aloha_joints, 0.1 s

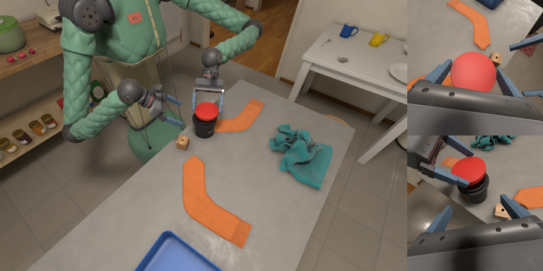R joints 2 33 4 139 -123 81 -10, 595 -257 132, 57 54 -61, 69 -73 0, 110. L joints 66 27 -78 118 -132 57 31, 677 -171 137, 37 -65 -66, -87 -49 0, 101. Torso joints 666. Camera 1041 -668 729, -38 49 -78, 79 61 0
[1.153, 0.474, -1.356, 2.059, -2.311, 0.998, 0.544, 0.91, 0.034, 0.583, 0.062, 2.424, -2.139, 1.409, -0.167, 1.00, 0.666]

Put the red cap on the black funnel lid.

[1.134, 0.458, -1.363, 2.055, -2.344, 0.999, 0.555, 0.82, 0.035, 0.583, 0.060, 2.425, -2.141, 1.410, -0.166, 1.00, 0.666]
